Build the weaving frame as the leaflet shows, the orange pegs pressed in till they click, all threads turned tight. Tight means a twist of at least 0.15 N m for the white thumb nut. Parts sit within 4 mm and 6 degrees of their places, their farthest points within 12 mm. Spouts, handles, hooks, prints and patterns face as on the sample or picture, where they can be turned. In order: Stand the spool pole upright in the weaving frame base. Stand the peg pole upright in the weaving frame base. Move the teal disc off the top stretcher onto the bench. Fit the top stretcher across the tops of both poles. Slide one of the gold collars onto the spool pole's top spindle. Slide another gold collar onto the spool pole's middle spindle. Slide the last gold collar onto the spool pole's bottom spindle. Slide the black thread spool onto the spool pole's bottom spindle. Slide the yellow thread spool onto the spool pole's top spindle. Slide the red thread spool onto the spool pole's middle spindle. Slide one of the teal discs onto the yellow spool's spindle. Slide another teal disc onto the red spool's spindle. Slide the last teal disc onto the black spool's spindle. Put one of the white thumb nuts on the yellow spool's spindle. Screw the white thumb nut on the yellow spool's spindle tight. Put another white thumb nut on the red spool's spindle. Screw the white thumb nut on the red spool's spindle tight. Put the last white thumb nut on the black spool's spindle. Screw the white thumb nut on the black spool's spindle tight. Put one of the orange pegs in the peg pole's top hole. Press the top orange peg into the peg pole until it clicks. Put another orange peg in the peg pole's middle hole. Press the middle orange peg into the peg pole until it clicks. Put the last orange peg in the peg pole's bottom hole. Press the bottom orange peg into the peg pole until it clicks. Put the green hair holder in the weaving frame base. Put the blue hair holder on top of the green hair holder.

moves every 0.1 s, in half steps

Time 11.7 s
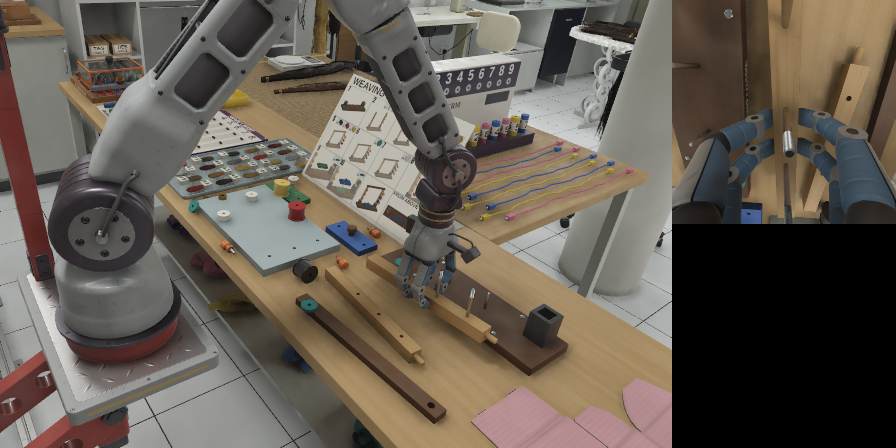C530 R551643442504600501427504431017t519486646i518518646m482518646r482485645e492508426

R523432490500474468500
R531438487499464456500
R539442484499460450500
R544446483498460447500
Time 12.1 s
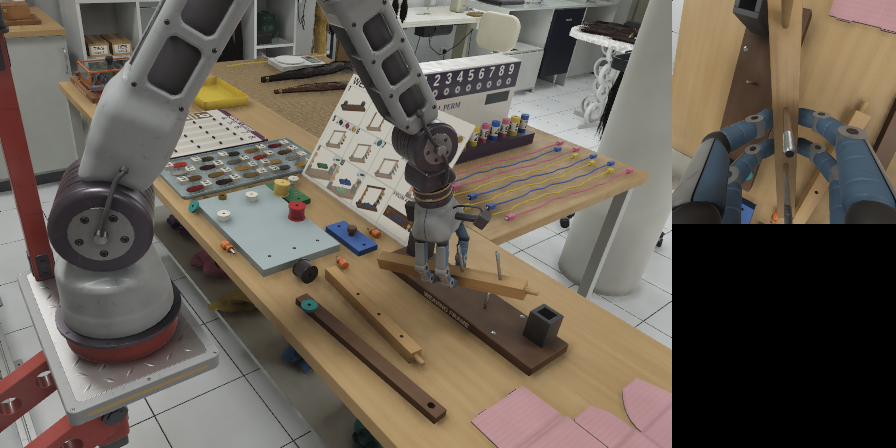C530 R559630440536593506453523415017t519486646i518518646m482518646r482485645e479499421

R544448483498458447500
R543452485497460449500
R544454483496464451500
R546456482494466452500
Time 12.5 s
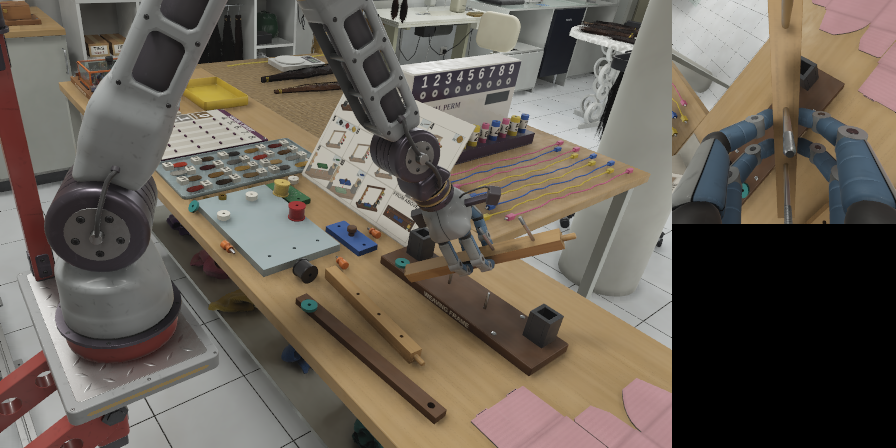C530 R569619437564574519490532406017t519486646i518518646m482518646r482485645e474496416

R546460482494464452500
R548464483494466450500
R550466484495468448500
R550468484495468448500
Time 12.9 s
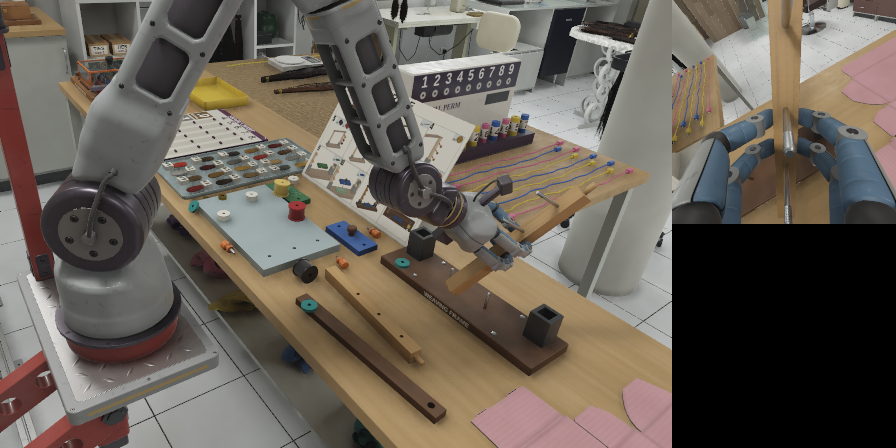C530 R580610434580548535525525407017t519486646i518518646m482518646r482485645e480498411

R550472484497470449500
R550476484498472447500
R552480484500472446500
R545484484501476451500
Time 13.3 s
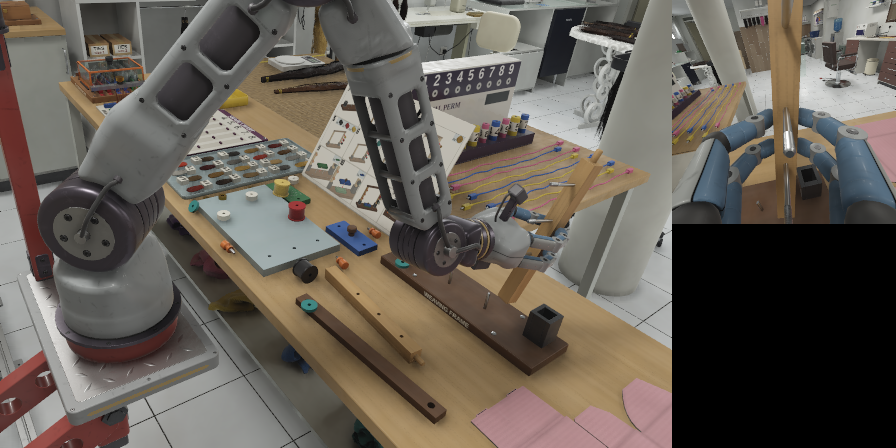C530 R591604431584517552551510415017t519486646i518518646m482518646r482485645e494507403

R536488487502480458500
R523492492501486470500t500537476i500448460r500548464
R513496495501494483500
R503496499501498492500
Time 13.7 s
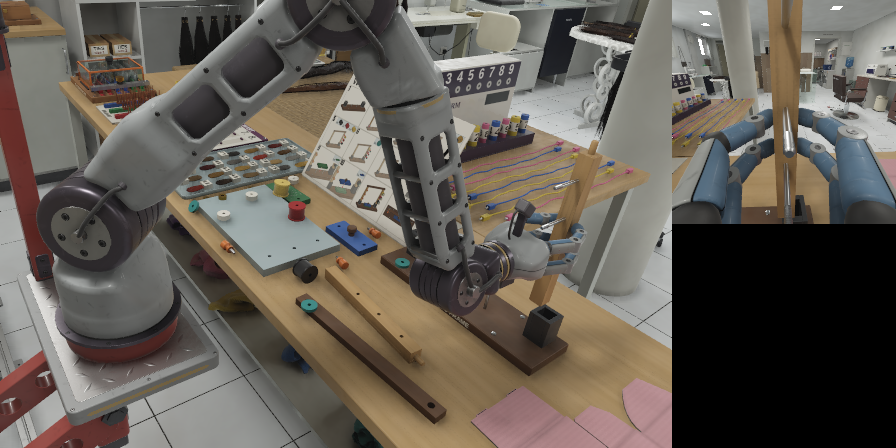C530 R595602430581500559559500419017t519486646i518518646m482518646r482485645e504516398

R500500500
R500500500
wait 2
R506502500
R513506501
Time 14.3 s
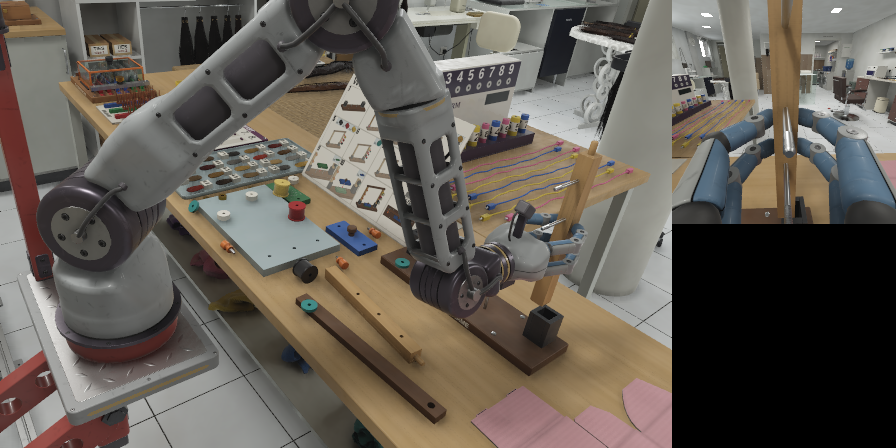C530 R596603430581500559559500419017t519486646i518518646m482518646r482485645e505517398

R520512499498502499500
R522516498498504499500
R515520500
R504518500
